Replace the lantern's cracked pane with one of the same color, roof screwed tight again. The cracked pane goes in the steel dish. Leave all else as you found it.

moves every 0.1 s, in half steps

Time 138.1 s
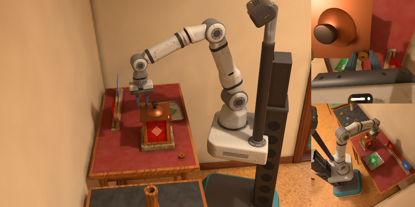C531 R471713592501600500401501484036e557629614

hold
hold
R502498500
R502482500
R500462500500500500504
R498448488500488500500
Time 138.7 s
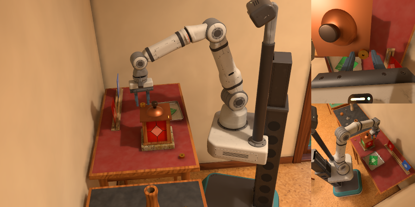C531 R471709592501600500401501484042e558629614

R496446472500472500500
R496456444500444500500
R496468420500416500500
R497478403500400500500
R503484398500398500500
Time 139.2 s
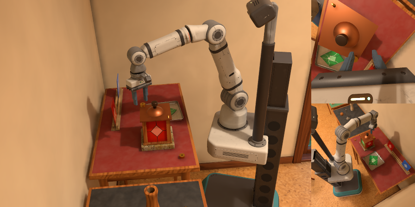C531 R470699576500600500426500433046e555630609

R513496401500396500500
R524510403500396500500
R537532409500396500500
R548552416500398500500
R557568433500406500500
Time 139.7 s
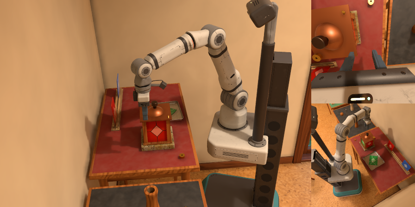C531 R477704551500600501512501401046e554632600

R563578450500416500500
R570584465498424500500
R573586475498428498500
R578586484500430498500
R581586490500432500500
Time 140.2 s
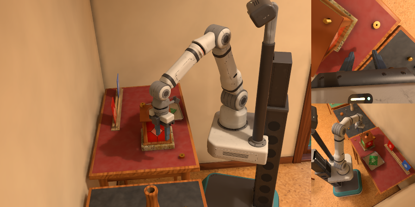C531 R496726542500600500574500432046e560631598

R580580496500434500500
R577570502500436500500
R561554505500450500500
R543536506500466500500
R523518505500482500500
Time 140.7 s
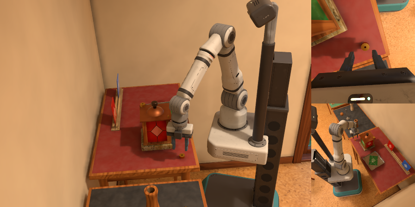C531 R514743542500600500597500476046e565630597

hold
R500500500
hold
hold
hold
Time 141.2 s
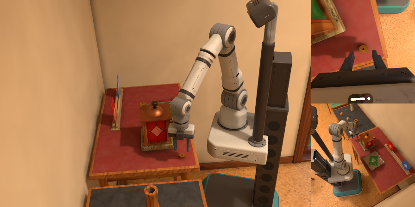C531 R514744543500600500598500479046e565630597

R500516500
R502534502
R502542502
R502540502
R500532500
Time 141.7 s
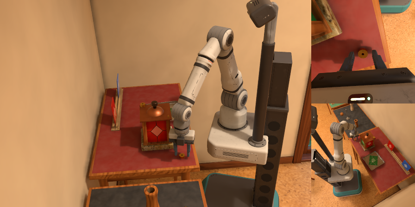C531 R515753543500600500598500478046e562631594

R500524500
R500514500
hold
hold
R500498500500500500474
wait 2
